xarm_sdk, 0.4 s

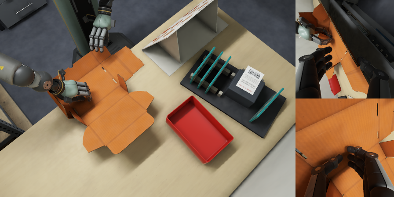R 410 -357 845, 22 37 -90, 36 83 43, 11, tips 0 -14 144, 23 15 146, 0 14 146, -23 14 146. L 297 -152 878, 47 -70 -53, -21 50 -84, 65, tips 0 42 145, 23 -41 147, 0 -41 147, -23 -41 147. Base. Camera 881 -432 1838, -25 25 -94, 71 70 -1
right.set_servo_cartesian([410.1, -356.6, 845.2, 154.7, 3.1, 155.0])
right.set_gripper_position(74)
right.move_thumb(0.0, -14.2, 144.0)
right.move_index(23.0, 14.5, 146.4)
right.move_middle(0.0, 14.4, 146.2)
right.move_ring(-23.0, 14.1, 146.2)
left.set_servo_cartesian([297.4, -151.5, 877.5, -122.4, 4.8, -149.1])
left.set_gripper_position(440)
left.move_thumb(0.0, 42.2, 145.2)
left.move_index(23.0, -40.8, 147.0)
left.move_middle(0.0, -40.8, 147.0)
left.move_ring(-23.0, -40.8, 147.0)
base.move(0.0, 0.0, 0.0)

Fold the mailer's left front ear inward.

right.set_servo_cartesian([409.3, -357.0, 838.8, 154.8, 3.0, 155.0])
right.set_gripper_position(190)
right.move_thumb(0.0, -31.1, 149.0)
right.move_index(23.0, 14.9, 146.5)
right.move_middle(0.0, 14.0, 146.3)
right.move_ring(-23.0, 14.4, 146.2)
left.set_servo_cartesian([327.6, -172.1, 902.3, -122.6, 4.7, -149.1])
left.set_gripper_position(445)
left.move_thumb(0.0, 41.9, 145.1)
left.move_index(23.0, -41.2, 147.0)
left.move_middle(0.0, -41.2, 147.0)
left.move_ring(-23.0, -41.2, 147.0)
base.move(0.0, -0.1, 0.0)
